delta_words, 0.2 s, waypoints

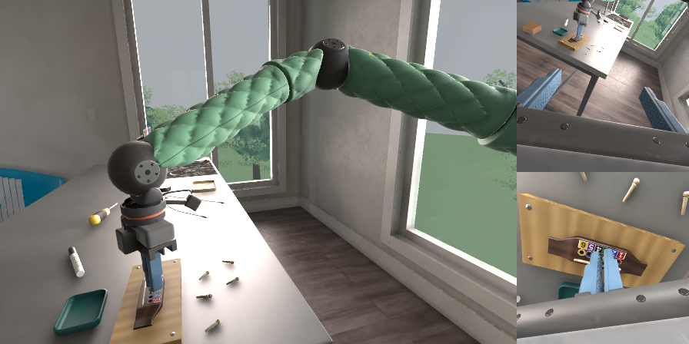R -195 293 417, 0 100 1, 72 0 -69, 6. L 209 108 -25, -47 23 85, 85 -14 51, 110. Camera 340, -1 22 97, 100 2 0

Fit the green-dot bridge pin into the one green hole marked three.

R down 10 tipaway 0 close 6 L right 0
